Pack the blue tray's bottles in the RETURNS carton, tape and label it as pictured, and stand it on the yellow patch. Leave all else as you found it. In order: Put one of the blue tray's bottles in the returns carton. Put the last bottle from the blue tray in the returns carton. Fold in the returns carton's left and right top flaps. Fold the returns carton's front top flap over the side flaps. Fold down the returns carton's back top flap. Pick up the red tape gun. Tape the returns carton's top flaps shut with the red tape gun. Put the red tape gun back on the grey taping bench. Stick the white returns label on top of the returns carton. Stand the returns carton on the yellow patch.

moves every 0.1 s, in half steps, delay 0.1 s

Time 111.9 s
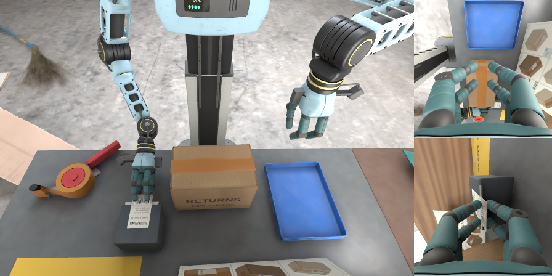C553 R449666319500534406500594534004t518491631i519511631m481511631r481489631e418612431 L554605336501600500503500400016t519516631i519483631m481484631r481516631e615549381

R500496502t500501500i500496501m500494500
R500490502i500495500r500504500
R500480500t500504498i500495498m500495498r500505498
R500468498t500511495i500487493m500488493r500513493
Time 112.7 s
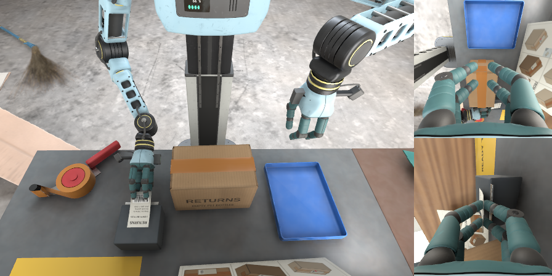C553 R449660318500534406500594534000t518496630i519506630m481505630r481494630e415610432 L554605336501600500503500400016t519516631i519483631m481484631r481516631e615549381

R507404523498496500500
R519398525496492497500 L497502504
R544402517495484495500 L493504507
R576414503491472493500 L488508510
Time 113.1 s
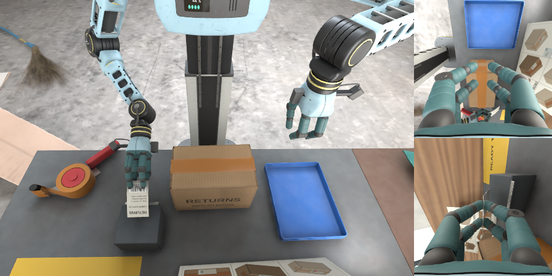C553 R450646321502534406500594534000t518496630i519506630m481505630r481494630e408606434 L554605336501600500503500400016t519516631i519483631m481484631r481516631e615549381

R609424490487460490500 L484512512
R632434485484448487500 L482514513
R643436489482440487500 L482516515
R650438498481434489500 L479516517
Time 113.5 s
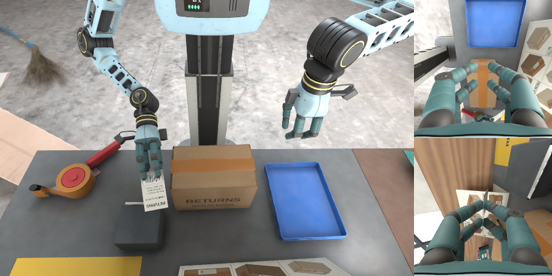C553 R465633320520529406499596529000t518496630i519506630m481505630r481494630e404605429 L552607337501600500503500400016t519516631i519484631m481484631r481516631e615550380

R650440510483428491500 L479516517
R644446523484424496500 L479516517
R632454538486420500500 L479518517
R618462550488420502500 L479518517
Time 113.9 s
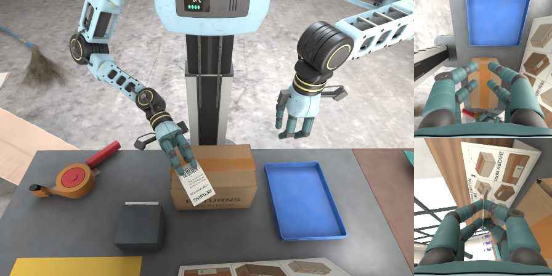C553 R489624321553519417495598519000t518496630i519506630m481505630r481494630e403604417 L549610339501600500503500400016t519516631i519483631m481484631r481516631e614551379

R596472561489418506500 L479518517
R571484567492418511500 L479516517
R538498568495418518500 L479516517
R502508567500420524500 L477516517
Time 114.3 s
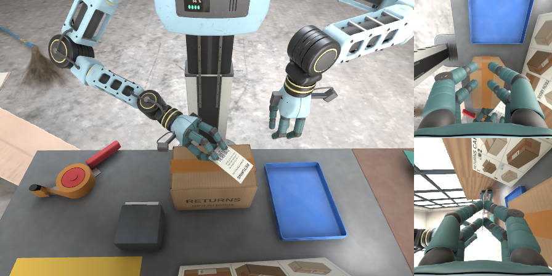C553 R507619329582516445486599508000t518496630i519506630m481505630r481494630e398595400 L546613342501600500503500400016t519516631i519483631m481484631r481516631e612552378

R465516560504424529500 L479518517e488504488
R430518548509430534500 L479516517e490500488
R414516538511442532500 L482514515
R413510526512456528500 L486510512
